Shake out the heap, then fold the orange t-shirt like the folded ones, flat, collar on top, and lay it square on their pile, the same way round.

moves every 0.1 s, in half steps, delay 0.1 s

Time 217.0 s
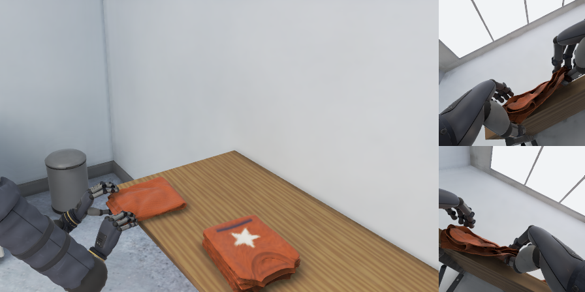C525 R439684508559505580503400504003t516535625i521552626m506553628r488548622l472549609e437655414 L420687536592505539495600498066t515496625i521414626m504416626r488416621l472418609e316669486

L500494500t500498500i500504500m500505500r500505500l500505500
L500494500t500497500i500504500m500505500r500505500l500505500
L500496500i500505500m500505500r500505500l500505500
L500496500t500497500i500505500m500506500r500505500l500505500
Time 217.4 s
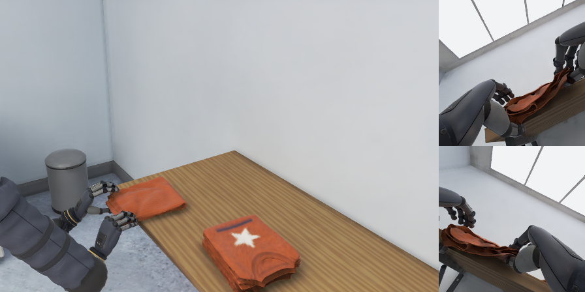C525 R439684508559505580503400504003t516535625i521552626m506553628r488548622l472549609e437655414 L420686536592505539495600498057t515493625i521419626m504422626r488422621l472425609e316669486

L500494500t500497500i500505500m500506500r500505500l500505500
Lt500497500i500505500m500506500r500505500l500505500
L500496500t499496500i500505500m500506500r500505500l500505500
Lt499496500i501506500m500506500r500505500l500505500
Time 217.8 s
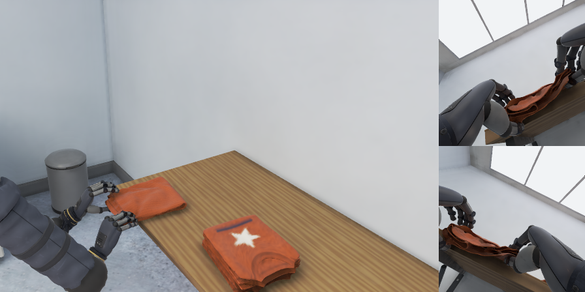C525 R439684508559505580503400504003t516535625i521552626m506553628r488548622l472549609e437655414 L420685537592505539495600498047t515490625i520426626m504429626r488428621l472431609e315669486

Lt500495500i501506500m500506500r500505500l500505500
Lt500494500i500506500m500506500r500505500l500505500
Lt500493500i500506500m500506500r500505500l500505500
Lt500493500i500506500m500506500r500505500l500505500
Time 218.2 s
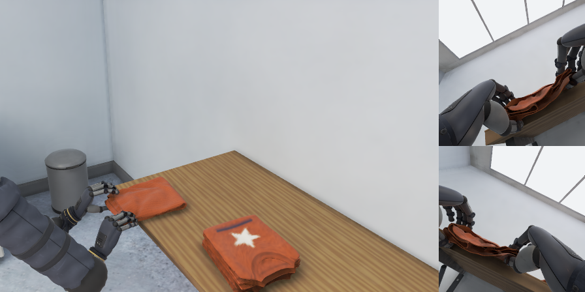C525 R439684508559505580503400504003t516535625i521552626m506553628r488548622l472549609e437655414 L420685537592505539495600498033t515483625i521433626m504437626r488435621l472437609e315669486

Lt500492500i500506500m500506500r500505500l500505500
Lt500492500i500506500m500506500r500505500l500505500
Lt500492500i500506500m500506500r500505500l501505500
Lt500492499i500506499m500506499r500505500l501505500
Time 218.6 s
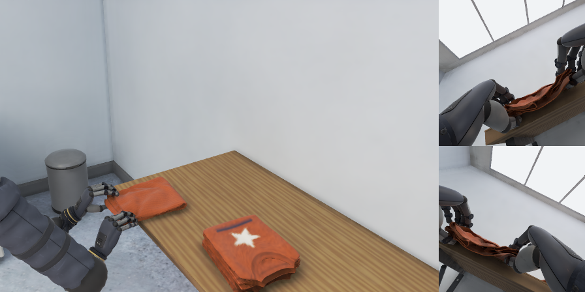C525 R439684508559505580503400504003t516535625i521552626m506553628r488548622l472549609e437655414 L420685537592505539495600498017t515474625i521440626m504444626r488441621l472443609e315669486

Lt500492499i500506499m500507499r500505500l500505500
Lt500493500i500506500m500506500r500505500l500505500
Lt500495500m500506499r500505500l500505500
Lt500494500i500505500m500506499r500505500
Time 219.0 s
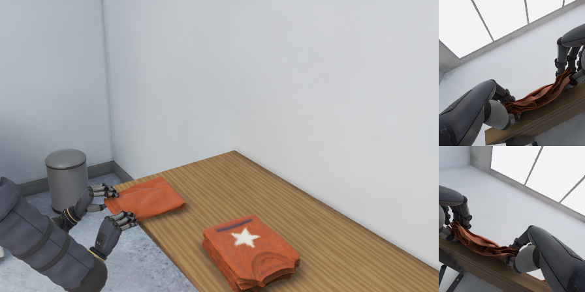C525 R439684508559505580503400504003t516535625i521552626m506553628r488548622l472549609e437655414 L421685537592505539495600498007t515469625i521446626m504448627r488447622l472449609e315669486

Lt500491499i500507498r500505500
Lt500494499i500505499m501503499r500505500
L500500500t501482494i499509496m501508496
Lt503470488i498516493m502511494
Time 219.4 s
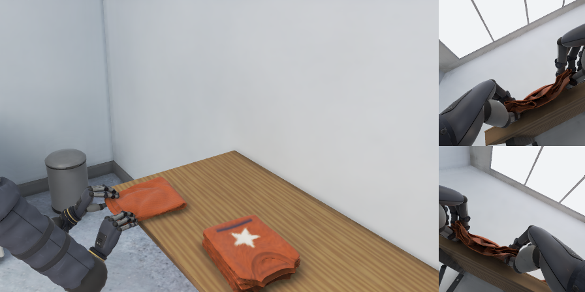C525 R439684508559505580503400504003t516535625i521552626m506553628r488548622l472549609e437655414 L420685537592505539495600498004t515468626i522448626m504449627r488452622l472451609e315669486

Lt504462483i497520491m501514493
hold
Li494518492
Li496519491
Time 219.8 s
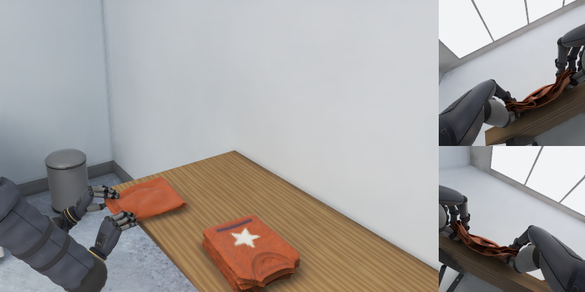C525 R439684508559505580503400504003t516535625i521552626m506553628r488548622l472549609e437655414 L420685537592505539495600498003t516466625i522448626m509449628r488453622l472451609e315669486

hold
hold
Li498520491
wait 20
R500494500 L500496500
R500482500e501480503 L500482500e500482500
R500468500e499464506 L500466500e502464501
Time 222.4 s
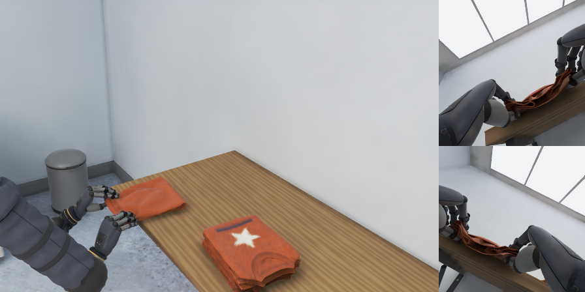C525 R439684508559506580504400504003t516535625i521552626m506553628r488548622l472549609e438654414 L421684537592505539495600498003t516466625i521449626m509449628r488453622l472451609e315668486

R500454500i498478490e501454503 L498454499e500456500
R500446500e506454497 L498446499e495456497
R501448498e506454497 L500448500e497456498
R500454500e501456498 L500454500e500458500
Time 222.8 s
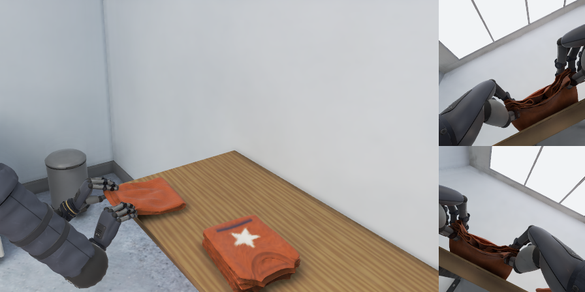C525 R439673508559506580504400504003t516535625i522552626m506553628r488547622l472549609e439644414 L420673536592505539495600497003t516466625i521449626m509449628r488453622l472451609e314658486

R500458500e497460501 L500458500e502458501
R500458500e499458502 L500458500e502458501
R500460500e499458502 L500460500e502458501
R500468500e493462505 L500468500e507460504
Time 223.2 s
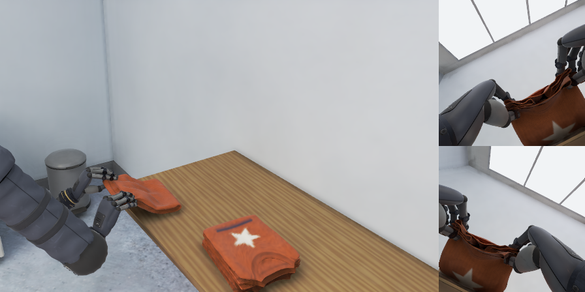C525 R439664508559506580504400504003t516535625i522552626m506553628r488547622l472549609e439634414 L420664536592505539495600498003t516466625i521449626m509449628r488453622l472451609e315649486

R500484500e491476504 L500484500e507472504
hold
hold
hold
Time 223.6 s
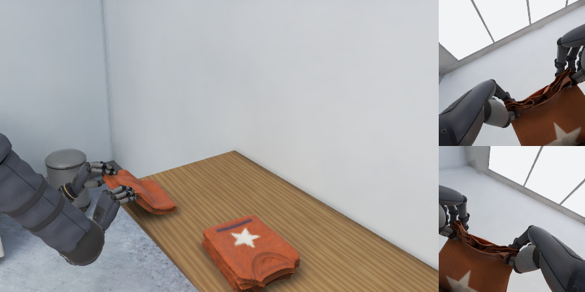C525 R439661508559505581504400504003t516535625i522552626m506553628r488547622l472549609e437631414 L420661537592505540495600498003t516466625i521449626m509449628r488453622l472451609e316645486

hold
hold
hold
R505484503494502506500 L505484503496500507500e482498504
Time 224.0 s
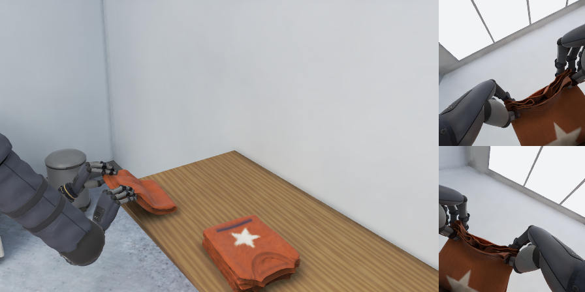C525 R439661508559506580504400504003t516535625i522552626m506553628r488547622l472549609e438631414 L420661536592505539495600498003t516466625i521449626m509449628r488453622l472451609e315645486

R510468508490502513500 L511466509492500514500e464496507
R515454511487502520500 L515452511487500520500e459494504
R517448511484500525500 L516446513484500525500
R517444514484500525500 L517444514483500527500
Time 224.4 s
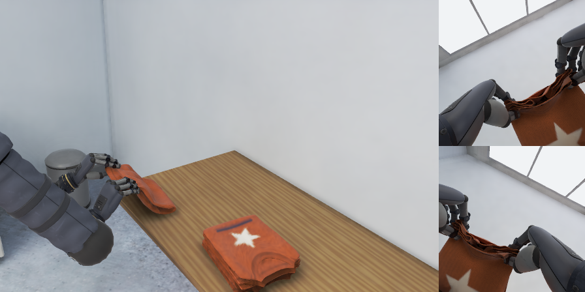C525 R442653510558522578518403514003t516534625i522552626m506553628r488547622l472549609e446627409 L424653539590522538481598489003t516466625i521449626m509449628r488453622l472451609e308644487

R516446513484500525500 L516444513483500527500
R514446512483502527500e533472486 L513446514483500527500
R510450510483502527500 L511450513483500527500
R508452511483500527500 L509452509483500527500
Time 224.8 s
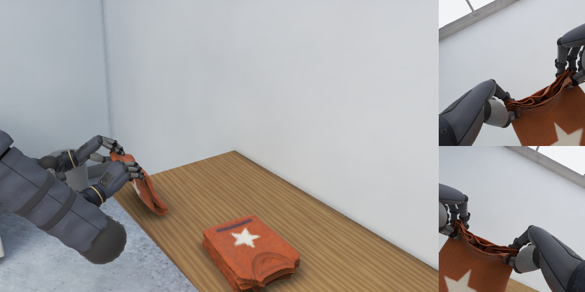C525 R445642513552543574537411526003t516534625i522552626m506552628r488547622l472549609e453621406 L427642542583544533462589476003t516467625i521449626m509449628r488453622l472451609e305643489

R505454507483500527500 L507454508483500527500
R505456503483502527500 L504456505483502527500
R503460504483502527500e518478505 L503460504483502527500e512498548
R500460504483502527500e518478512 L500460504484502528500e520496555
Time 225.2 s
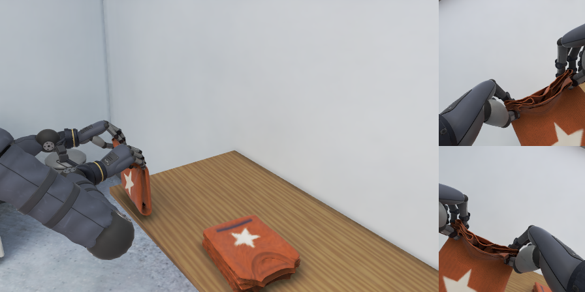C525 R446634514542562567554424536003t516534625i522552626m506552628r488547622l472549609e457617405 L427634542572564525445576466002t516467626i521449626m509449627r488453622l472451609e307643496

R498462503484504528500e514480517 L499462506483502530500e529496559
R495464504484504528500 L497464505482502529500
R494464503483502527500 L497464505483502527500
R491466504483502527500 L494466506484504528500
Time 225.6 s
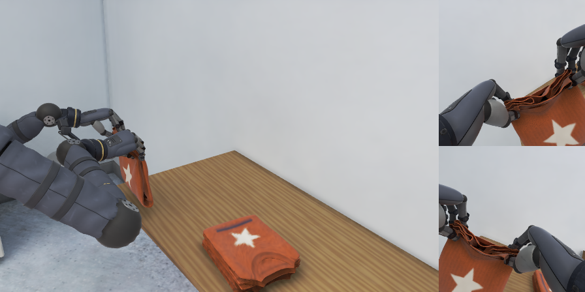C525 R444626514529577557569442543003t515534625i522552626m506552628r488547622l472549609e459613409 L426626543558580515430558459002t516467626i521449626m509450627r488453622l472451609e314642509

R490466506484504528500 L494466506483504530500
R490470506484504528500e506480535 L493470508483502530500
R490472506483502527500 L492472510483502530500
R488474505483502527500 L492476510482504529500
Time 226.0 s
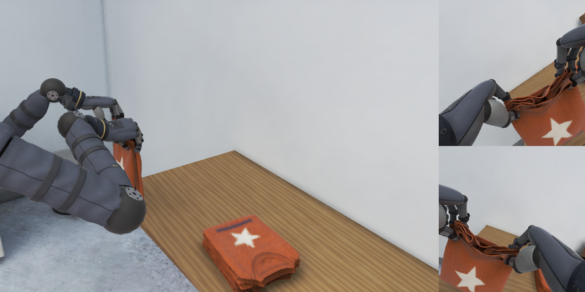C525 R441620515513587547580463547003t515534625i522552626m506552627r488547622l472549609e460609416 L424620544539592504419537455002t516467626i521449626m509450627r488453622l472451609e325637523

R487478507484502528500 L491478509483504527500
R485482506484504528500 L491480509484504528500
R485484506484504528500 L491484509483504530500
R484486505484504528500 L489486508485504531500
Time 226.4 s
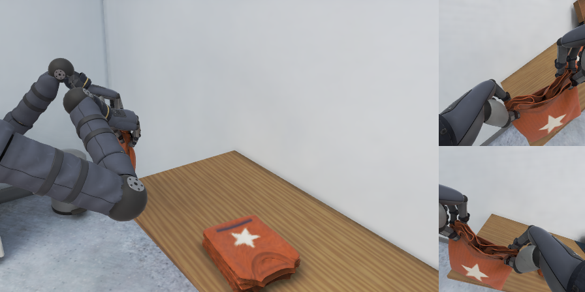C525 R438616516495593537587486548003t515534626i522551626m506552627r488547622l472549609e459608423 L422616546519598491412513454002t516467626i521449626m509450627r488453622l472451609e336630533

R481488505484504528500e491488532 L487488507486504529500e529458546
R477490503486506529500e499480531 L484488507486506529500e515452552
R473490503486506529500e503474527 L479490509486506529500e508448552
R469490503486506529500e503470527 L476490507486506529500e504450546
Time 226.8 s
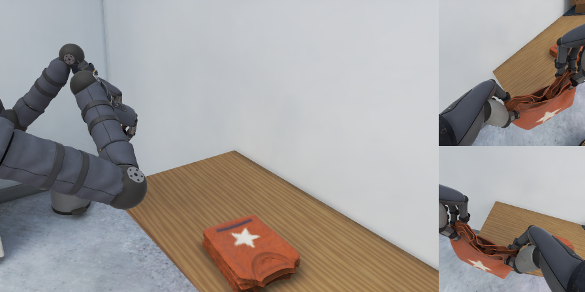C525 R432614516476593527589510545003t515534626i522551626m506552627r488547622l472549609e458604430 L417614547497598481410489457002t516467626i521450626m508450627r488453622l472451609e340620544

R469492503486506529500e503472524 L474492506486506529500e500452541
R467496502486504529500e502474522 L474494506486506529500e500454537
R466496504486504529500e502478522 L474496506487504527500e499460531
R471498502489504524500e500482516 L477498503488504521500e494466527
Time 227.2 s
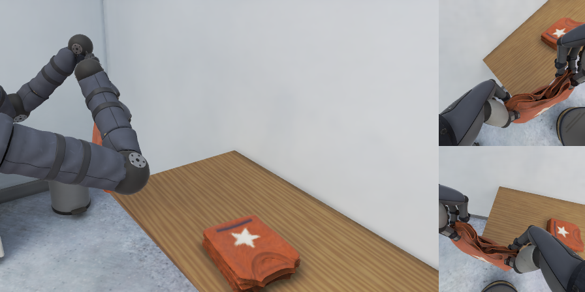C525 R424613517457588519586533539003t514533626i522551626m506552627r488547622l472549609e458599435 L411613548476593472413466463002t516467626i521450626m508450627r488453622l472451609e340610552

R478498502491504516500e501488510 L482500504491504516500e490470522
R488500500495502509500 L490498501495502509500e495480513
L497498501498500503500
hold
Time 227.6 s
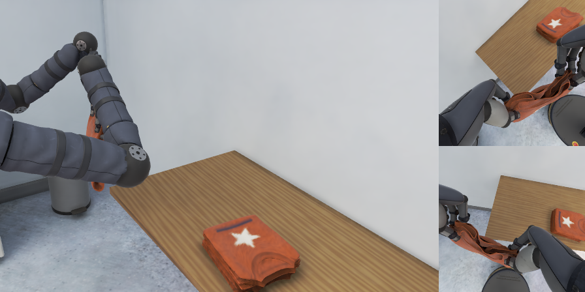C525 R421613517451585517584541536003t514533626i522551626m506552627r488547622l472549609e458597436 L408613548468589468416458466002t516467626i521450626m508450627r488453622l472451609e339606555

L501500498
hold
hold
hold
hold
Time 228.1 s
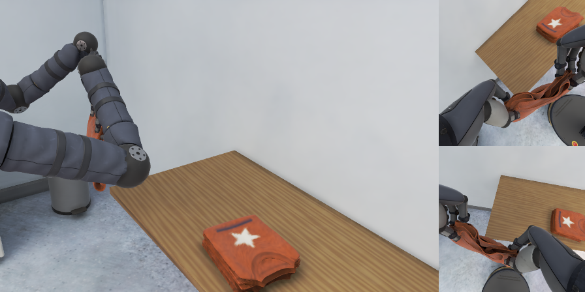C525 R421613517451585517584541536003t514533626i522551626m506552627r488547622l472549609e458597436 L408613548468589468416458466002t516467626i521450626m508450627r488453622l472451609e339606555

hold
hold
R484500500499502502500e503490504 L486500501499502502500e482490508
R465502501500504504500e503478511 L470502504500504504500e462480518
R448502503499506506500e504470518 L456502505499506506500e447474521
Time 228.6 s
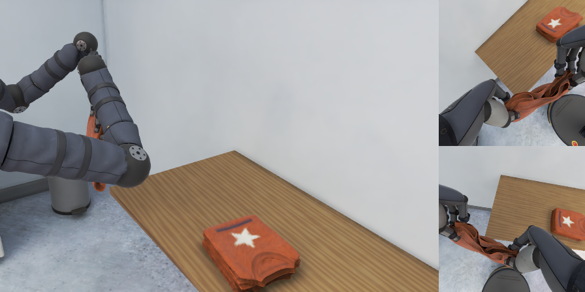C525 R419613517450585517584542535003t514533626i522551626m506552627r488547622l472549609e459595437 L406613548467589469416457467002t516467626i521450626m508450627r488453622l472451609e335604557

R438504504498506508500e500464525 L446504507497508505500e441472520
R436504503496506507500e498460529 L443504507496508507500e437470518
R436504503496506507500e495458529 L444506506496506507500e439468514
R437504502498508508500e492456530 L446504507498506508500e439464512
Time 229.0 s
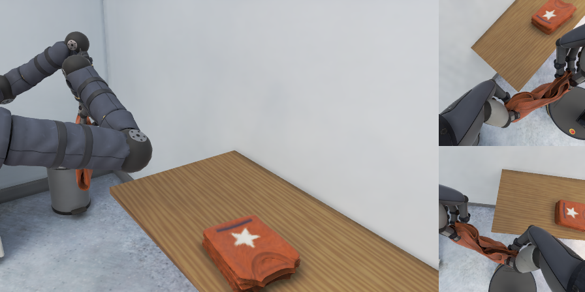C525 R406614518447583518583547530003t514533626i522551626m506552627r488547622l472549609e458587443 L395614550461587469416453472002t516467626i521450626m508450627r488453622l472451609e321598560

R437504502498508508500e484472532 L446504507498508508500e440462510
R437504502499508506500e474494534 L444502506498508508500e439460507
R438504504499506506500e474492534 L447504505496508507500e441460504
R448504503499504506500e483476527 L459504504497506505500
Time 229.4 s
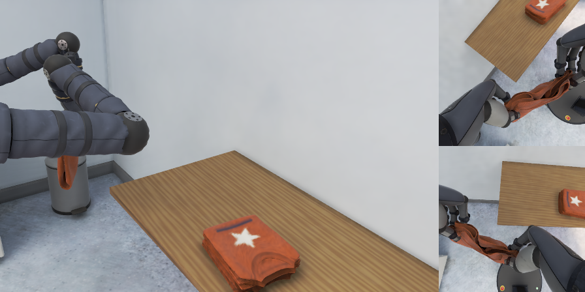C525 R392615519444580520582551525003t514533626i522551626m506552627r488547622l472549609e454583450 L382615551455584470418448477002t516467626i521450626m508450627r488453622l472451609e308589562

R465502501497504505500e488470521 L469502503498504503500
R484502500e497480510 L484500500
hold
R501498498
